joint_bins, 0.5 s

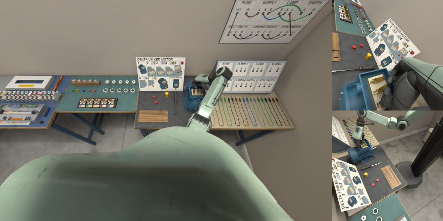R joints 13 37 69 32 -92 -64, 727 -31 189, -2 -3 -100, 56 83 -3, 3, tips 23 40 128, 24 71 131, 8 53 91, -14 49 81. Torso joints 752. Base. Camera 92 21 914, 46 15 -88, 31 -95 0

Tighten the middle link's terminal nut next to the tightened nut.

128 128 127 128 128 128 0 120 135 128 136 122 128 128 128 128 128 128 128 128 128 128 128
